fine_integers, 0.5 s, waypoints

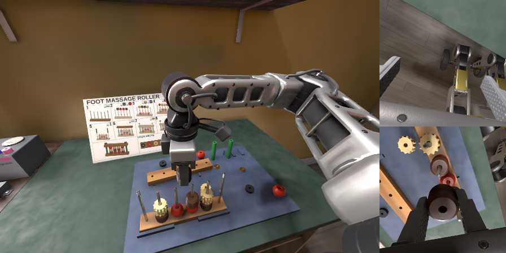R 338 -146 937, -1 0 -100, -91 43 0, 38. L 289 281 1016, 0 0 -100, 0 -100 0, 110. Base. Camera 119 -43 1217, 76 -41 -51, -48 -88 0
33843,-14557,93708,16806,-26468,-2,3758,28932,28066,101608,-31414,-11,-8,11000,0,0,0

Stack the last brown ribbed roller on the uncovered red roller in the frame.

34228,-11846,92407,16846,-26519,-46,2962,28924,28058,101605,-31422,-11,-4,11000,0,-2,-2
